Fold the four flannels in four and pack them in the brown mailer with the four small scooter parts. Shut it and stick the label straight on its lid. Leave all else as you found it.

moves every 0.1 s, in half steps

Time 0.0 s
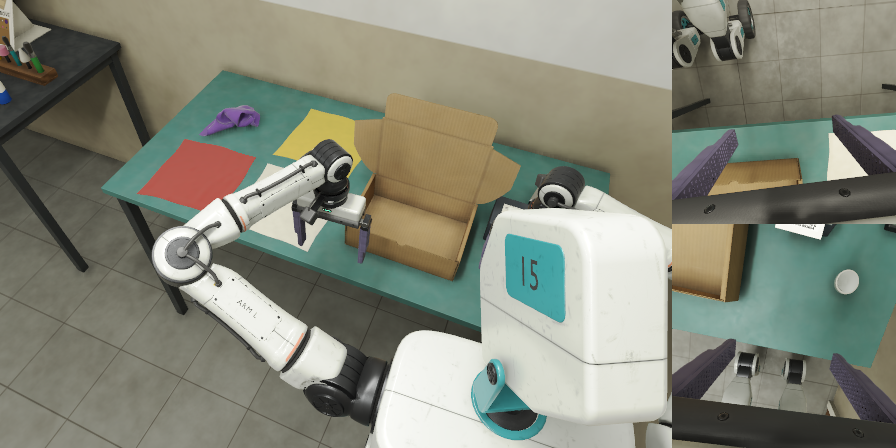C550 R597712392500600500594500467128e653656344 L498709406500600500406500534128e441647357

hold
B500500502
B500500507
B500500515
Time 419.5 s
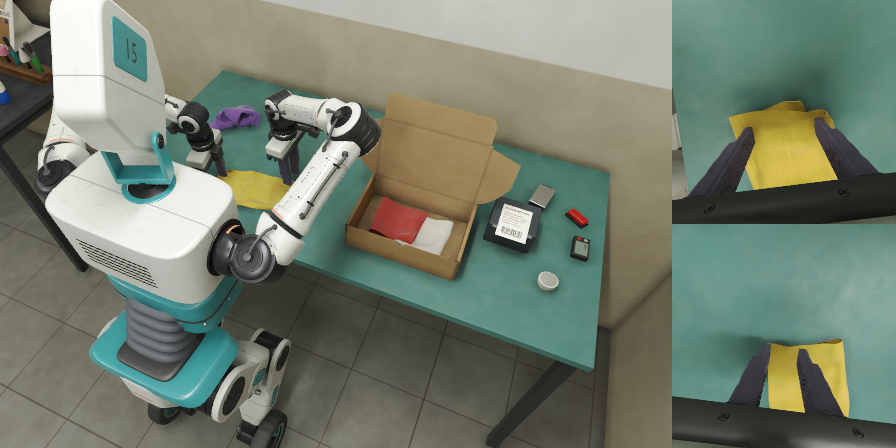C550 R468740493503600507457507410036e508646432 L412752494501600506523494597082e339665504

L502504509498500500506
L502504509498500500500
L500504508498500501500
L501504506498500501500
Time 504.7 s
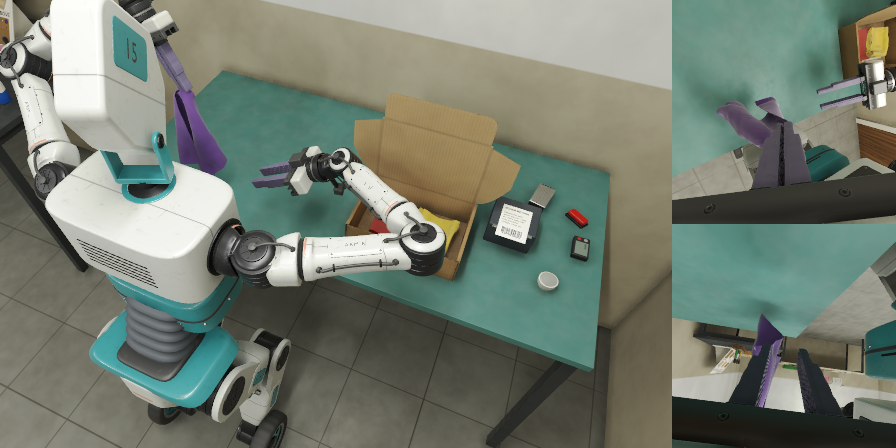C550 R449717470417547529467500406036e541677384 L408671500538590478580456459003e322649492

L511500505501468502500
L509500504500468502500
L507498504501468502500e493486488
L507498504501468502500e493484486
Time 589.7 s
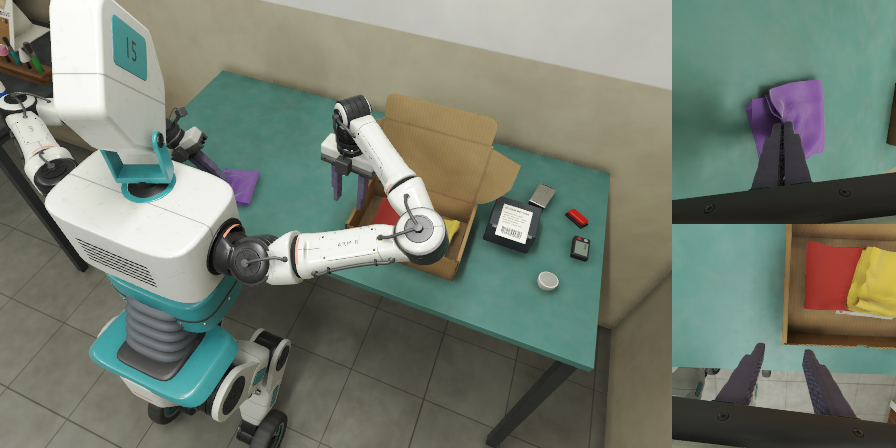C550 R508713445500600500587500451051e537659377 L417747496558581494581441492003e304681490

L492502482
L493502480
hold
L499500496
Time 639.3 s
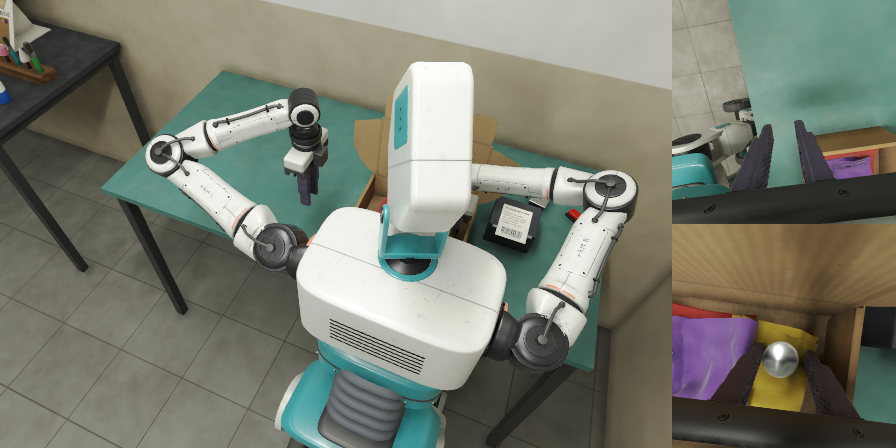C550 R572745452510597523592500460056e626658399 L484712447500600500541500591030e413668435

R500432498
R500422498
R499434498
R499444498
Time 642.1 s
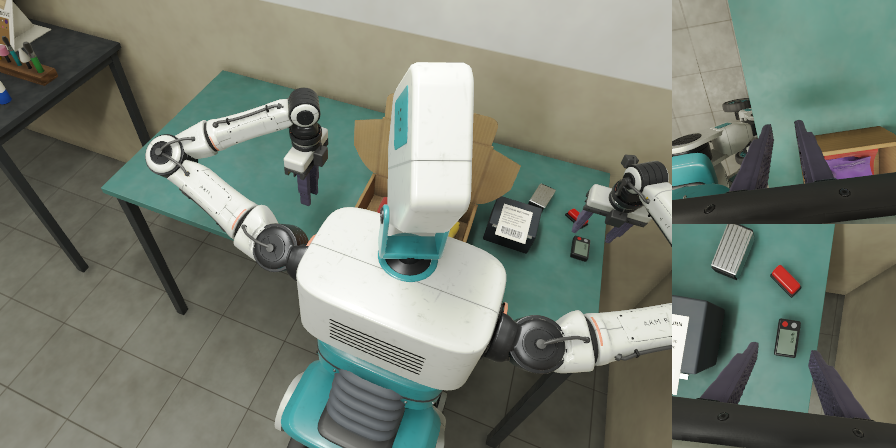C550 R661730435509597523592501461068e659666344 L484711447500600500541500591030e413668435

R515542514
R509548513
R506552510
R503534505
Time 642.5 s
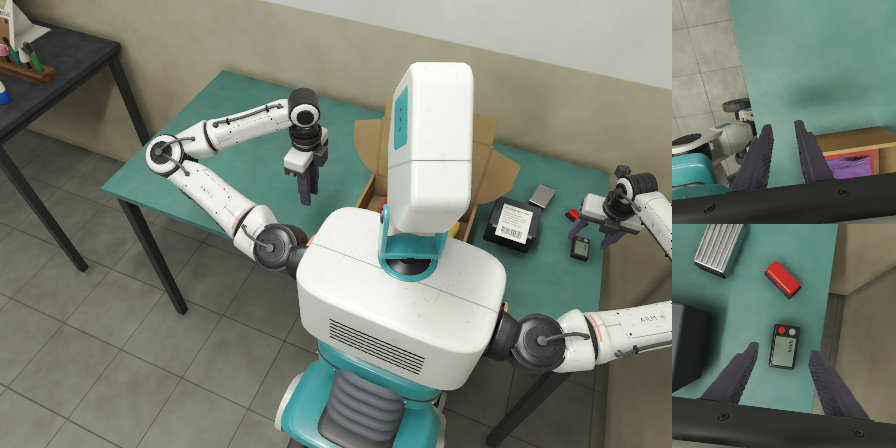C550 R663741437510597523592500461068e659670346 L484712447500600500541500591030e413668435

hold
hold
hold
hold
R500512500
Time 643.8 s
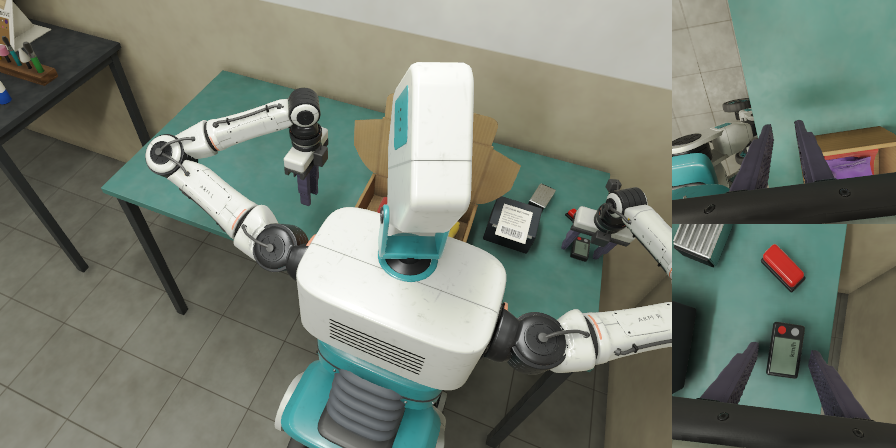C550 R663751437510597524592500461068e660673347 L484712447500600500541500591030e413668435

R500500500500500500496
hold
hold
hold
R500500500500500500496
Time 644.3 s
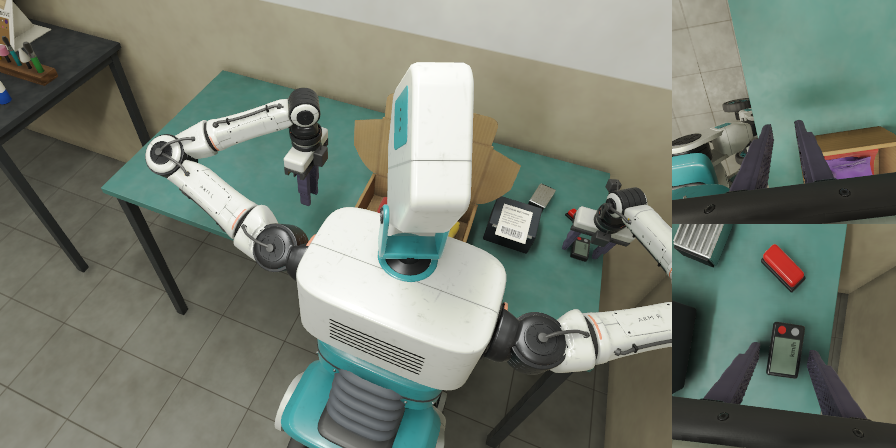C550 R663751437510597524592500461060e660673347 L484712447500600500541500591030e413668435

hold
R500500500500500500496
hold
R500500500500500500496
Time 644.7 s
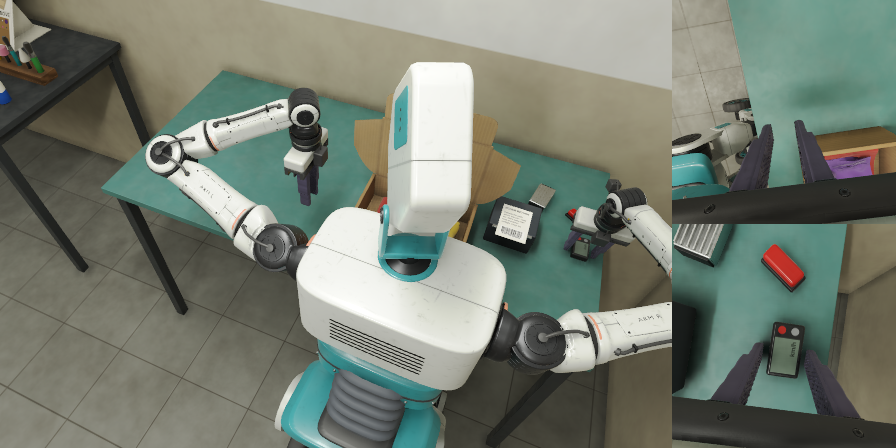C550 R663751437510597524592500461052e660673347 L484712447500600500541500591030e413668435

hold
R500500500500500500496
hold
R500500500500500500496
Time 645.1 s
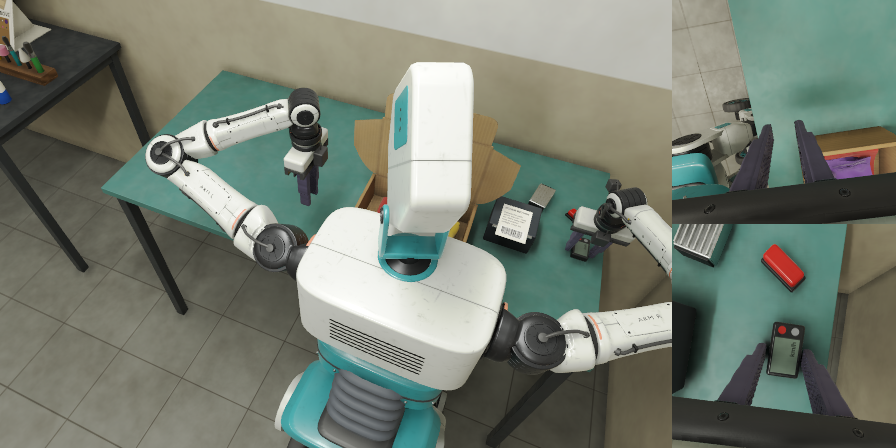C550 R663751437510597524592500461044e660673347 L484712447500600500541500591030e413668435

hold
R500500500500500500496
hold
R500500500500500500496
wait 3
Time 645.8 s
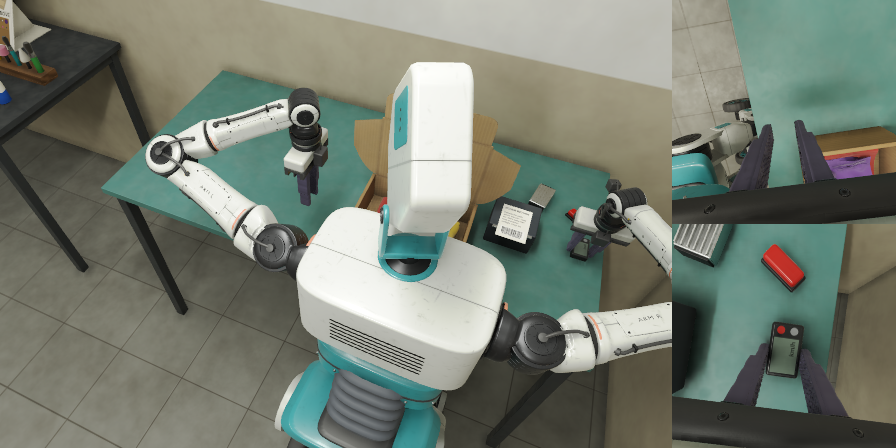C550 R663751437510597524592500461041e660673347 L484712447500600500541500591030e413668435

R500466498e499484498
R499434498e498476491
R493422494e496472489
R492432492e497478487
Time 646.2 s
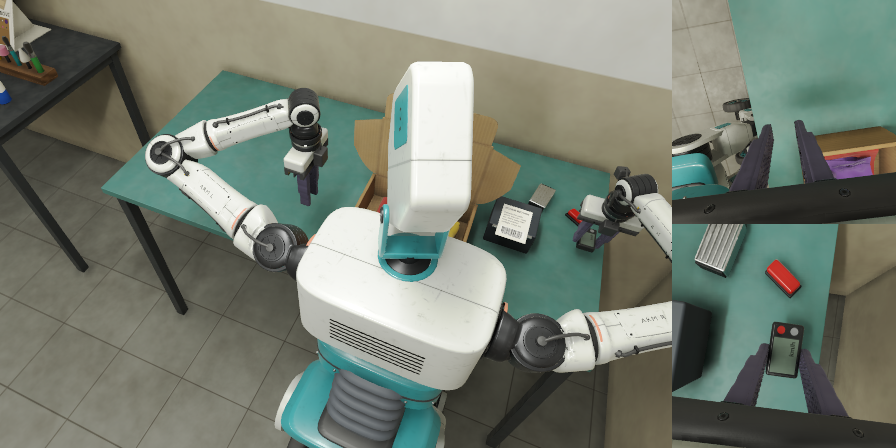C550 R662738436510597524592500461041e659669346 L484712447500600500541500591030e413668435

R490442491
R488448491
R472454487
R454460485
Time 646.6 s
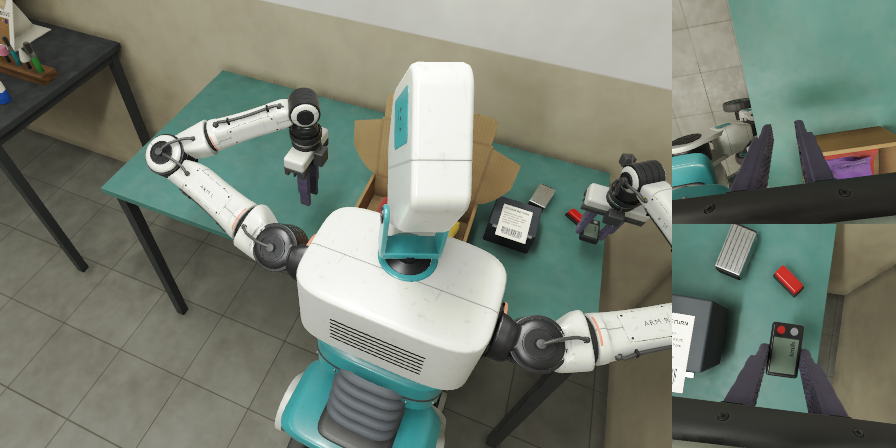C550 R658727434510597524592500461041e659666344 L484712447500600500541500591030e413668435

R434464484
R417468484500500500500
R408478488
R406484496
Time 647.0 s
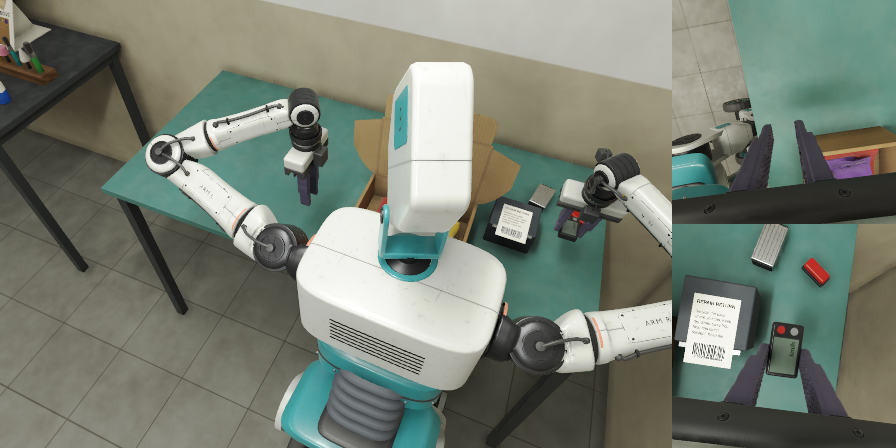C550 R640721431511596524592500460041e658663344 L484712447500600500541500591030e413668435

R412492506e487470536
R417498513
R416500515
R414500516
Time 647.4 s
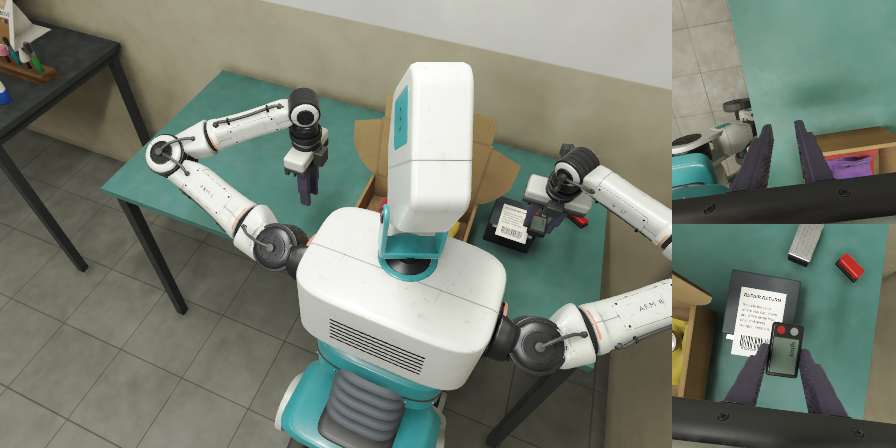C550 R621721434511597523592500460041e655657353 L484712447500600500541500591030e413668435

R411500520
R410500522e468470564
R410500524e461470567
R410500524e458474566
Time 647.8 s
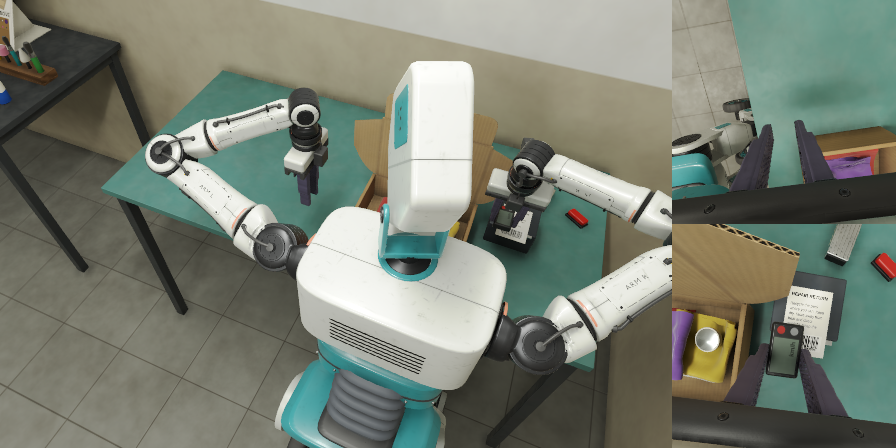C550 R601721438511597523592499460041e648651368 L484712447500600500541500591030e413668435

R410500526e451478566
R411498528
R413500527
R415500527
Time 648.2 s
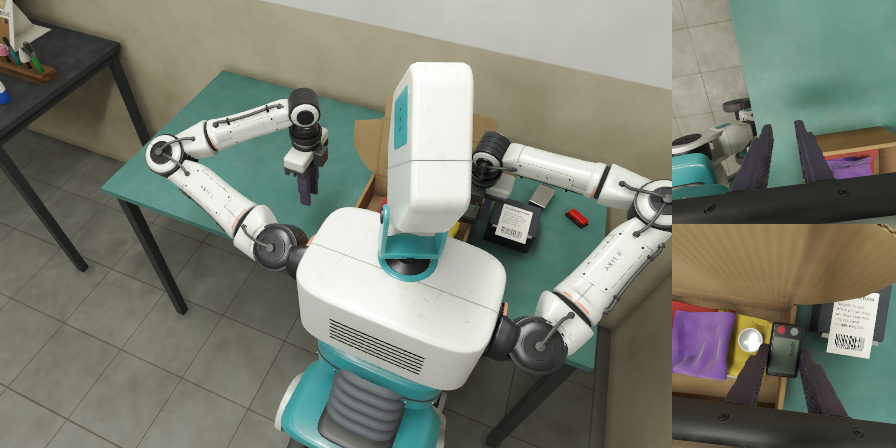C550 R582721444511597523592500460041e636647382 L484712447500600500541500591030e413668435

R414502531
R412504534e428490559
R411506538502500500500
R411508538
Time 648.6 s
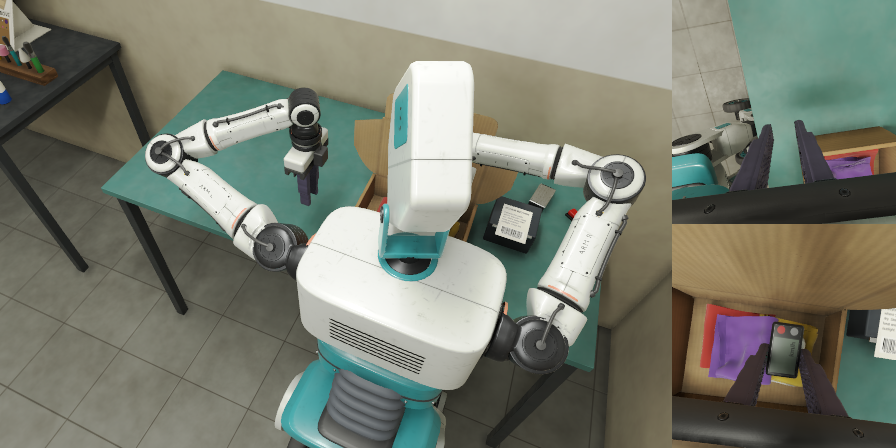C550 R562722452511597523592499460041e621645396 L484712447500600500541500591030e413668435

R415512537
R421514537
R435518532
R446520526
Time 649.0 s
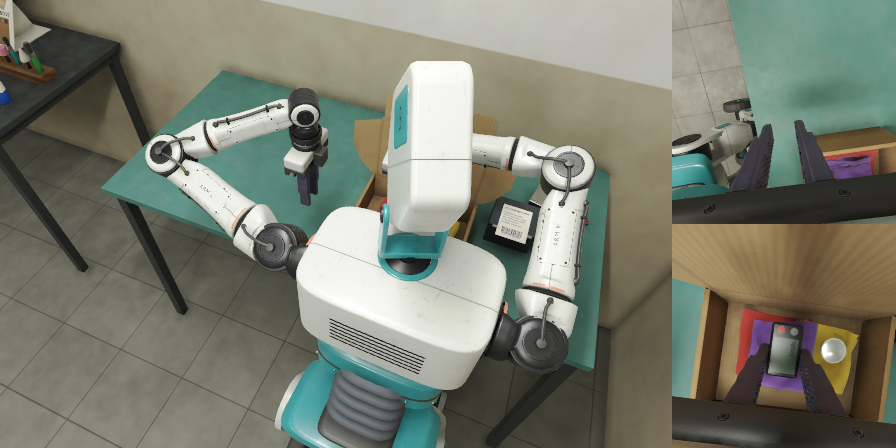C550 R546725459511597523592499460041e605648405 L484712447500600500541500591030e413668435

R462530520
R473542516
R481556512
R486562509e480526514
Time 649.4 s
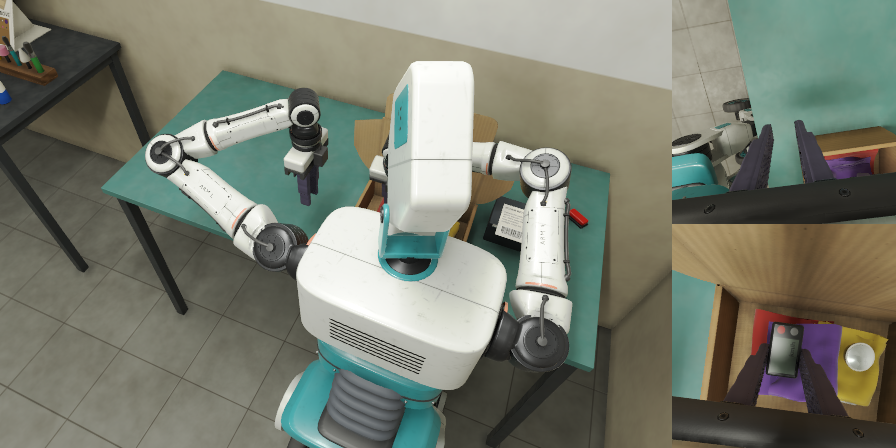C550 R541736462511597524592500460041e598653409 L484712447500600500541500591030e413668435

R495542505
hold
hold
R500498500
R500500500
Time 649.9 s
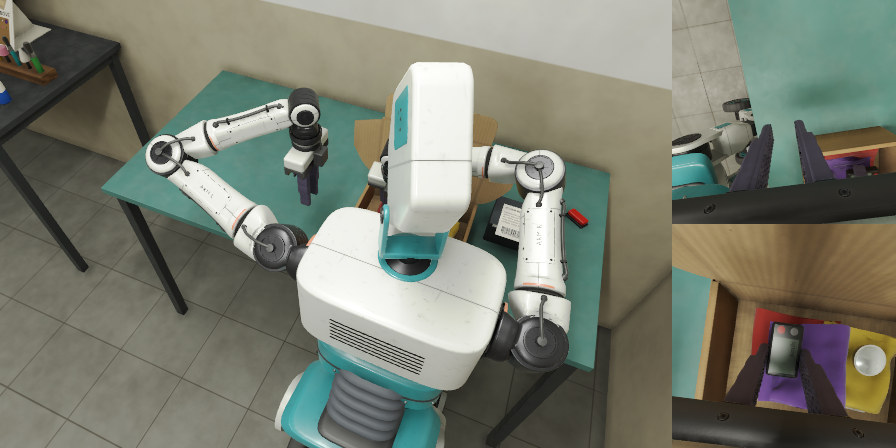C550 R540739463510597524592500460041e596655410 L484711447500600500541500591030e413668435

R500508500
R500518500
R500522500
R500522500
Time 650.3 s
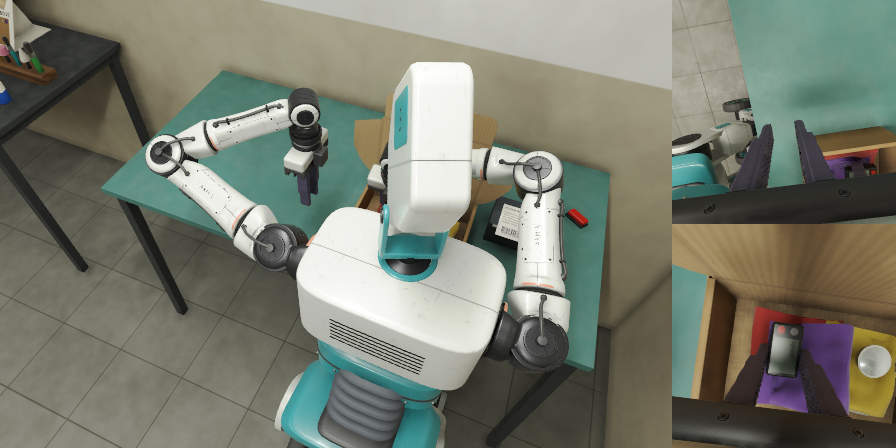C550 R540742463510597524592500460041e596657411 L484712447500600500541500591030e413668435

R500520500
R500518500500500500512
R500512500
hold
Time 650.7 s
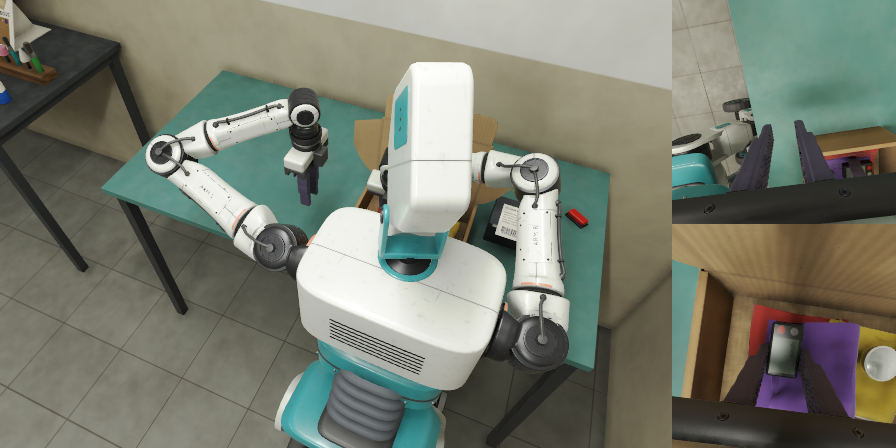C550 R540746463510597524592500460041e596659411 L484712447500600500541500591030e413668435

hold
hold
hold
hold
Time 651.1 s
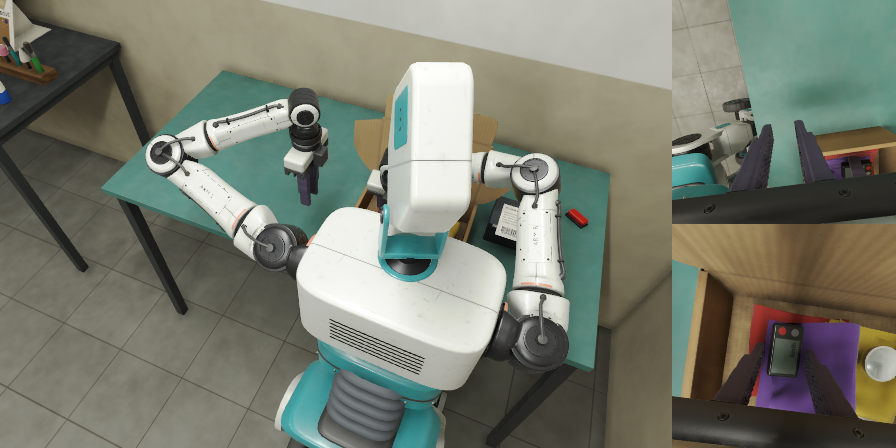C550 R540746463510597524592500460053e596659411 L484712447500600500541500591030e413668435

hold
R500494500
R500470500
R500444498
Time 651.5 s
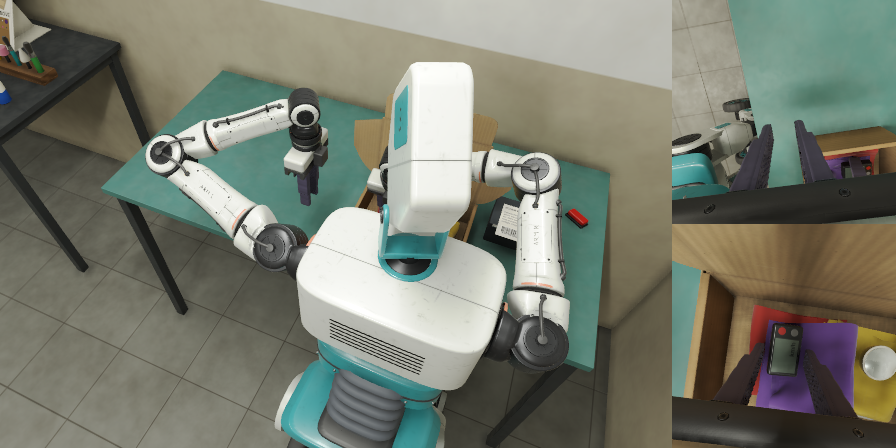C550 R540743463510597524592500460053e596658411 L484712447500600500541500591030e413668435

R501436496
R501440494
R499450494
R502456492500504500500
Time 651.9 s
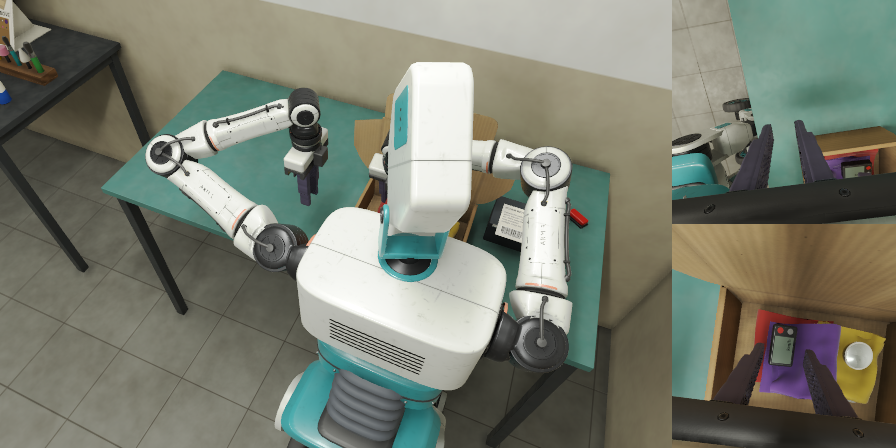C550 R540730462510597524592500460053e597652408 L484712447500600500541500591030e413668435

R513464480498514501500
R528470470495526503500
R545476459493532502500
R559478450493532502500e550472471
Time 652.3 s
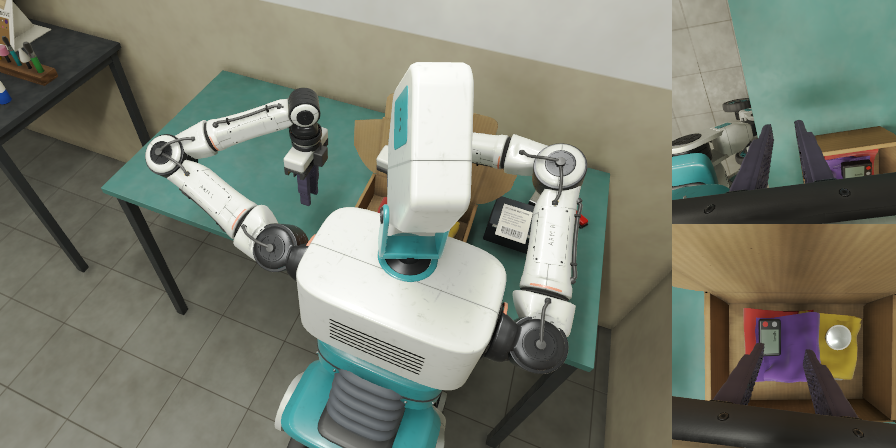C550 R546723455512597519584500445053e602647405 L484712447500600500541500591030e413668435

R568482448495532503500e560474465
R571488451495532505500e562482463
R572496458495532505500
R571498461495534505500
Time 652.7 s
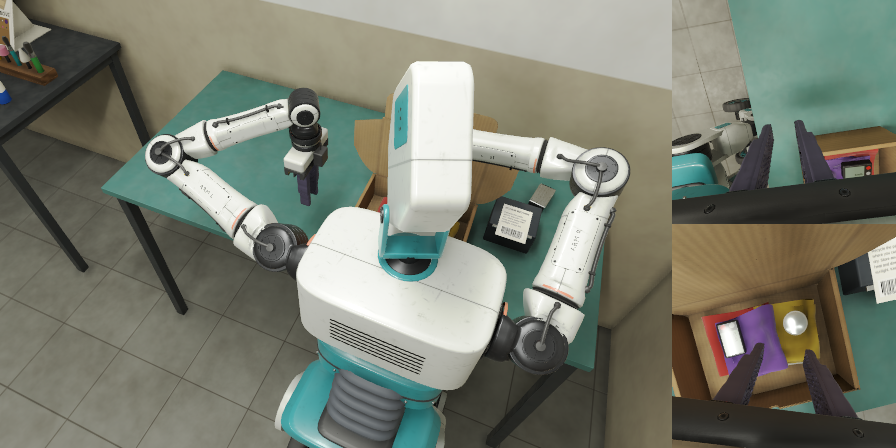C550 R561721445513598514568501427053e616643397 L484712447500600500541500591030e413668435

R570498463494534507500
R572498464494534507500
R576500465495534505500
R576500465497534505500e556502447
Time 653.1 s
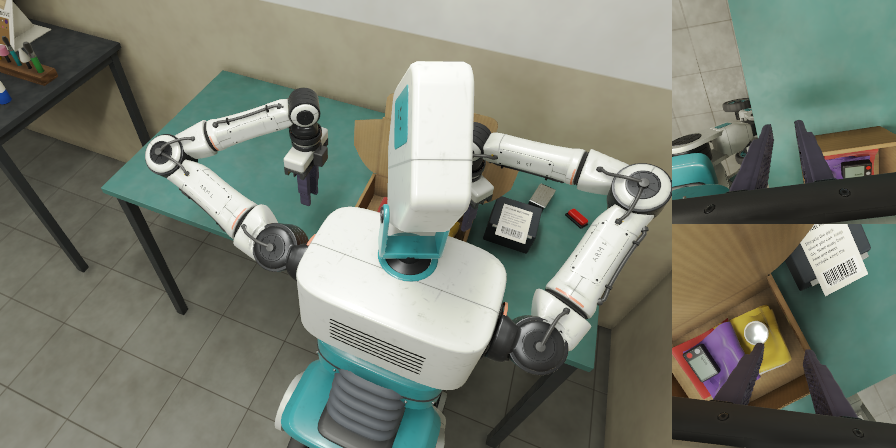C550 R577720437510599507547501412053e630644387 L484712447500600500541500591030e413668435

R576498465497534505500e553502443
R576498467497534505500e551508442
R575500469494534507500e549514442
R577500469494532507500
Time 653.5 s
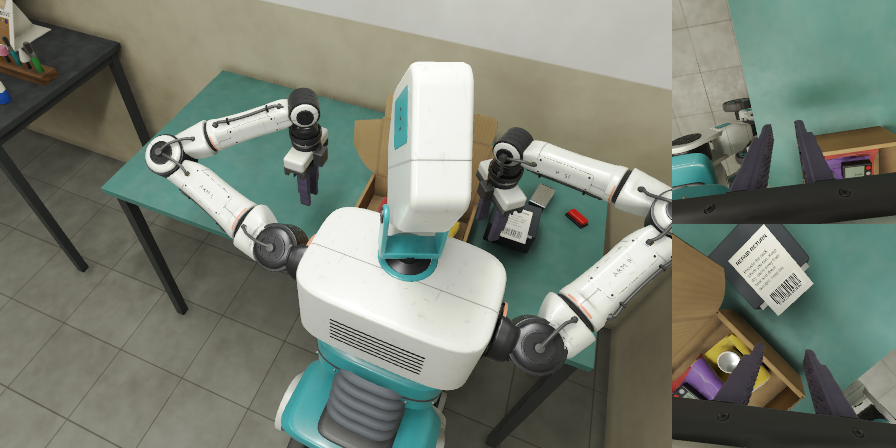C550 R594720430506600502523501403053e642645374 L484712447500600500541500591030e413668435

R579500478499532506500
R583500487501534506500
R589500497500534508500
R593500506500534508500e525522457
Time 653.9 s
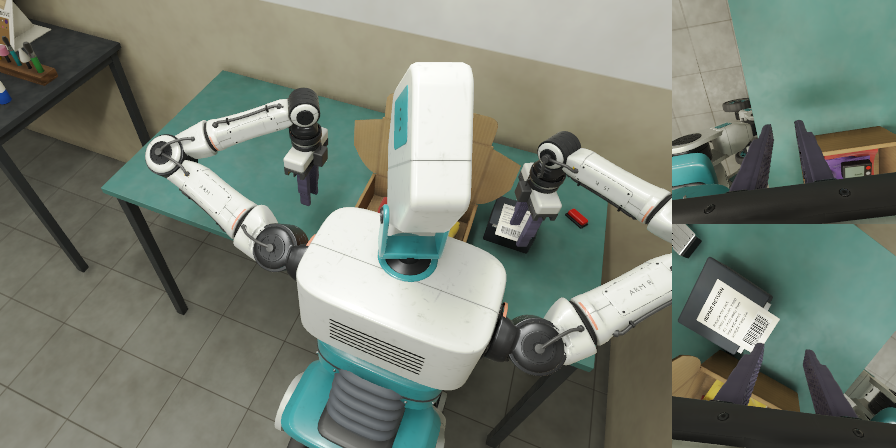C550 R612720427500600501497501400053e651651361 L484712447500600500541500591030e413668435

R592500518500534508500e518516469
R591500524500534508500e512516482
R586502527500534508500
R581502532502534507500
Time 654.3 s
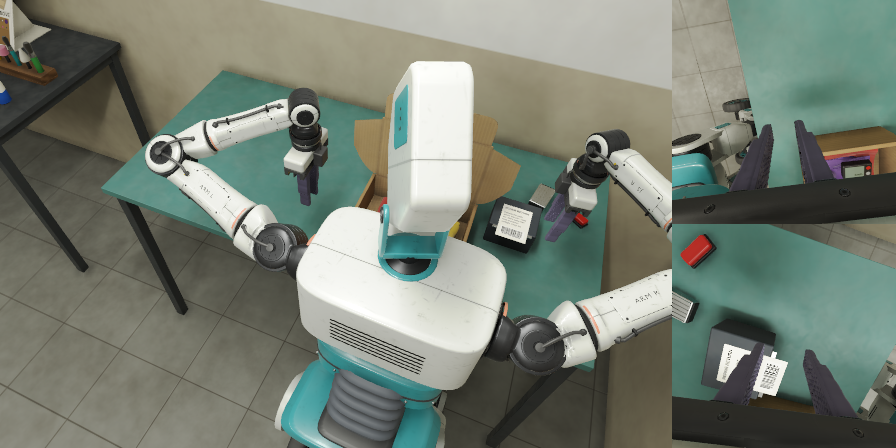C550 R632720431493600502472500404053e654655357 L484712447500600500541500591030e413668435

R575502538505534505500
R572506542507536506500
R572510550507536506500
R575516557507534506500
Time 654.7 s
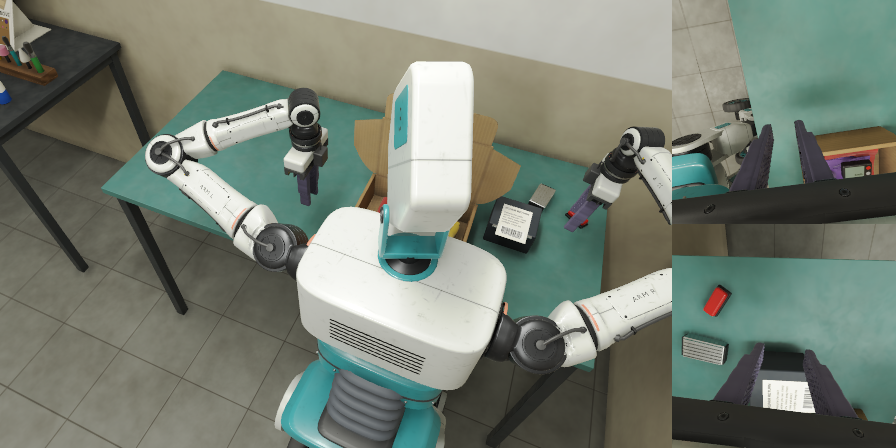C550 R648721440489599508447500415053e654658360 L484712447500600500541500591030e413668435

R572522560507534506500
R568524561507536506500e486514550
R562526560507536504500
R553528556507534504500
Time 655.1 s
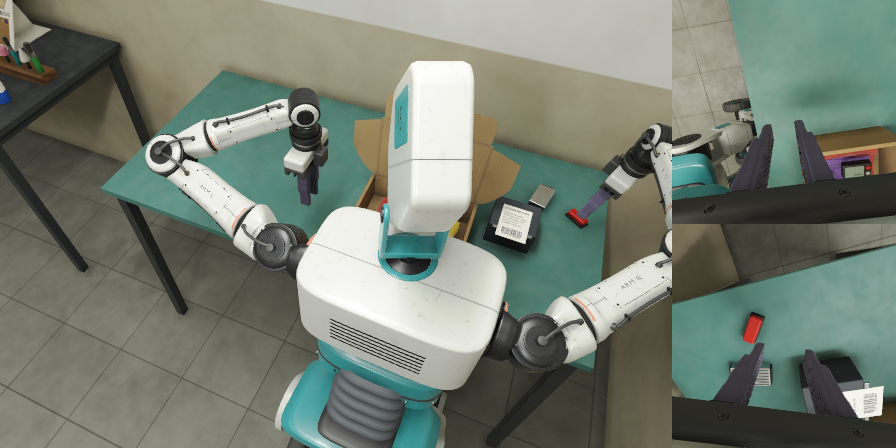C550 R664726453487598515426500432053e651662371 L484711447500600500541500591030e413668435

R540532549507534506500
R528532539507532506500
R517534531506520501500
R507536522502508499500
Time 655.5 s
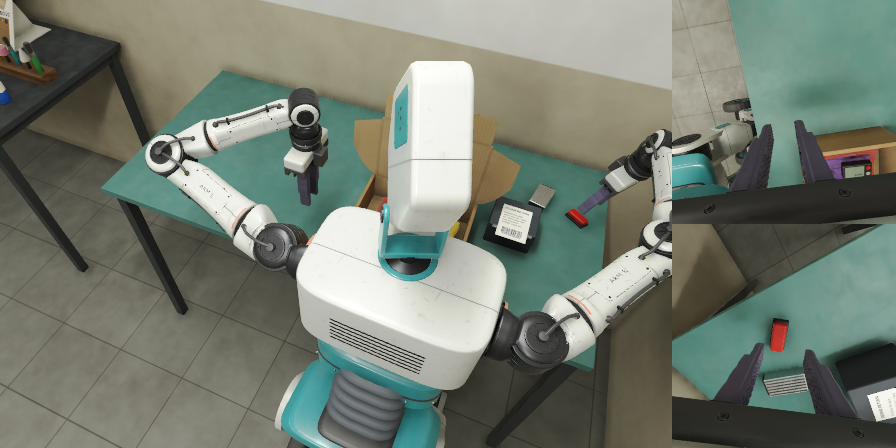C550 R670734462487597522414500449053e649668378 L484712447500600500541500591030e413668435

R500540516
R497540512
R498528508
hold
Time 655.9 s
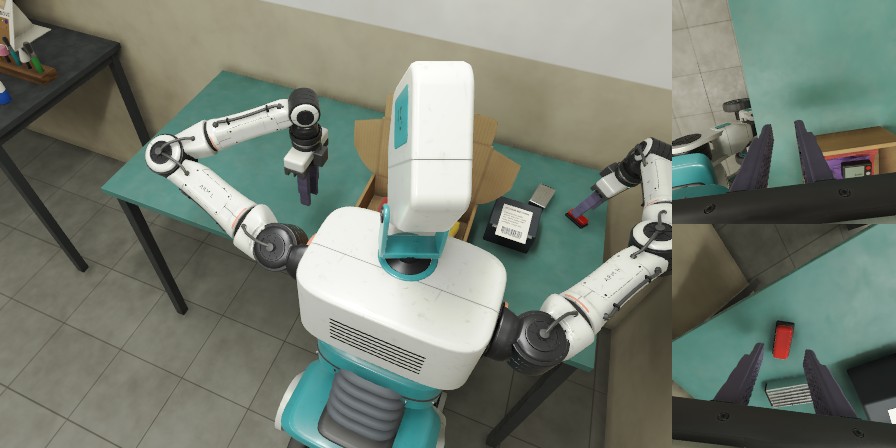C550 R670741465487597522413500450053e647672381 L484712447500600500541500591030e413668435

R500500500
hold
R500502500
R500512500
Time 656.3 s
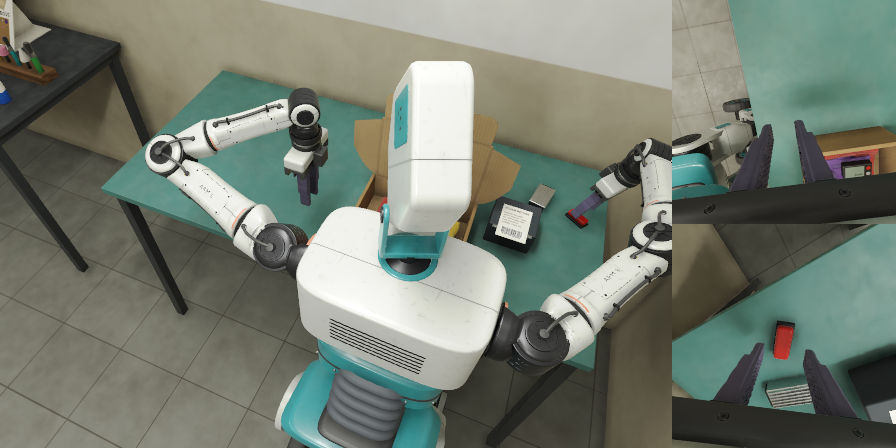C550 R670742465488597522413500450053e648672381 L484712447500600500541500591030e413668435

R500524500
R500528500
R500528500
R500528500
